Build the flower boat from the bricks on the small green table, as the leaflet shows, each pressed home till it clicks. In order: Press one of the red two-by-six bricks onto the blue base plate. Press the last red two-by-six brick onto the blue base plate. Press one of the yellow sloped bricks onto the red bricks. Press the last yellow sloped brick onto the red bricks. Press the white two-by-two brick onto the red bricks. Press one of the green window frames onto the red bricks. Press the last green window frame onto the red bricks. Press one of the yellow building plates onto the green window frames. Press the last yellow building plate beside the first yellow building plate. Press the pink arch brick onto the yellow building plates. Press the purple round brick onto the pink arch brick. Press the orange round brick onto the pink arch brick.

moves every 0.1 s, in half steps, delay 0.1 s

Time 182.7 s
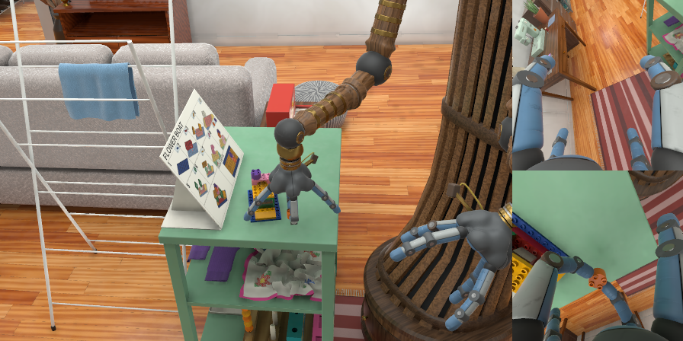C535 R510762573500600499504499400027t500477662i632500669m500523662r368500668e580687647 L574706448425565493484492598196t500610679i610500679m500390679r390500679e654692546

R463456578503520499500i498500501r508500505
R462462580501520498500i496500502r509500505
R463464581501520498500i495500503
R462466580503520499500
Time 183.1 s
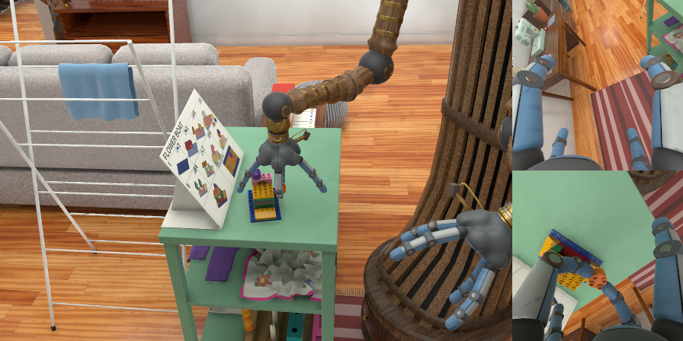C535 R503751590500600499489499401027t500477662i627500672m500523662r378500674e583689653 L574706448425565493484492598196t500610679i610500679m500390679r390500679e654692546

R465472570503516499500i496500502r503500501
R472478558503514499500
R482490538503510499500r503500501
R489502522503508499500i498500501
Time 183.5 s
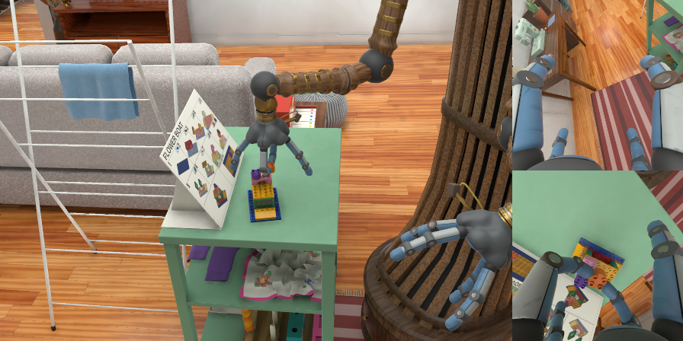C535 R495743606500600499476499403027t500477662i620500675m500523662r383500677e583689656 L574706448425565493484492598196t500610679i610500679m500390679r390500679e653692545

R493512508
R496516500
R498512496
R499508497
